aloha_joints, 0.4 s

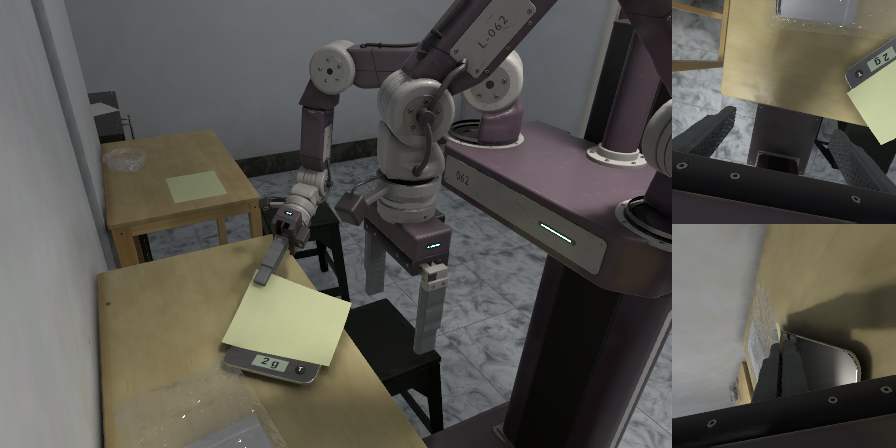R joints 43 83 92 93 63 -99, 486 -270 73, 67 59 -45, -16 -47 -87, 2. L joints -17 30 111 0 39 17, 402 83 234, 0 0 -100, 0 -100 0, 110. Torso joints 742. Camera 669 478 626, -36 -79 -49, -91 42 0
[-0.295, 0.520, 1.935, -0.002, 0.685, 0.296, 1.00, 0.756, 1.450, 1.606, 1.625, 1.101, -1.728, 0.02, 0.742]

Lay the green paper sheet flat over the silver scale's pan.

[-0.295, 0.520, 1.935, -0.002, 0.685, 0.296, 1.00, 0.757, 1.452, 1.603, 1.625, 1.102, -1.729, 0.50, 0.742]
